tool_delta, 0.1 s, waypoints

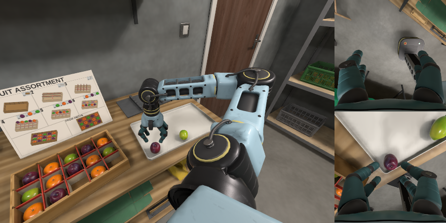R -55 453 410, 0 100 0, 100 0 -5, 44, tips 19 -30 131, 19 30 131, -19 30 131, -19 -30 131. L -417 261 -302, 0 100 0, 46 0 89, 112, tips 19 66 131, 19 -66 131, -19 -66 131, -19 66 131. Base. Head -62 38. Camera 557, 0 61 79, 100 0 0

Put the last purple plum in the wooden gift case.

R500500512500500500501t500500500i500500500m500500500r500500500 L500500500500500500500 B500500500 E501500
